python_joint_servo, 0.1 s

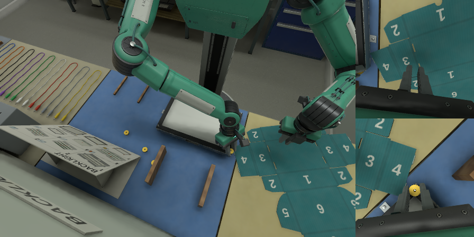R joints 79 -9 -118 83 -119 48 -127, 482 222 820, 22 30 -93, 82 -57 0, 21. L joints -2 51 -4 125 53 -106 31, 403 393 899, 1 -1 -100, -1 100 -1, 12. Torso joints 710. Base. Camera 793 131 1549, -44 -21 -87, -38 93 -3
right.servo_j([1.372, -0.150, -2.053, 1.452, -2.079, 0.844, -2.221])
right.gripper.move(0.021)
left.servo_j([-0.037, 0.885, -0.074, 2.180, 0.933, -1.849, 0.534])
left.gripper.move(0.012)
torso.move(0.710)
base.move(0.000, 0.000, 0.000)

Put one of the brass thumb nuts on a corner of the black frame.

right.servo_j([1.372, -0.151, -2.053, 1.450, -2.075, 0.844, -2.223])
right.gripper.move(0.035)
